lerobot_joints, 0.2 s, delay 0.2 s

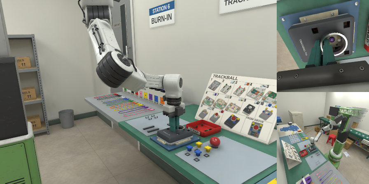R joints 107 61 -130 123 43 -78 121, 582 -217 55, 1 0 -100, 100 1 1, 9. Torso joints 579. Base. Camera 15 -918 440, 47 86 -22, 87 -49 -5
{"j1.pos": 107.3, "j2.pos": 60.8, "j3.pos": -130.2, "j4.pos": 123.0, "j5.pos": 42.5, "j6.pos": -77.7, "j7.pos": 121.4, "grip.pos": 10, "t1.pos": 578.8, "forward.pos": 0.0, "left.pos": 0.0, "turn_left.pos": 0.0}

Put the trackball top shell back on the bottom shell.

{"j1.pos": 106.9, "j2.pos": 59.8, "j3.pos": -131.1, "j4.pos": 120.8, "j5.pos": 41.8, "j6.pos": -76.7, "j7.pos": 120.9, "grip.pos": 0, "t1.pos": 577.2, "forward.pos": 0.2, "left.pos": 0.0, "turn_left.pos": 0.0}
